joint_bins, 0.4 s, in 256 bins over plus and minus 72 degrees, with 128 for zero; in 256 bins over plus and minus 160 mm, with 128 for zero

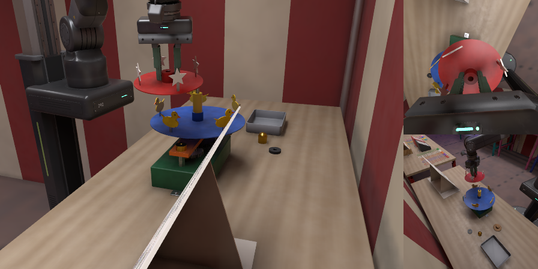R joints 23 45 63 5 78 -141, 568 -271 270, -6 12 -99, -90 -44 0, 29. Torso joints 497. Base. Camera 959 -911 426, -40 83 -38, 90 43 -1

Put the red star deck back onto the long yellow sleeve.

111 118 141 122 117 141 1 128 128 128 128
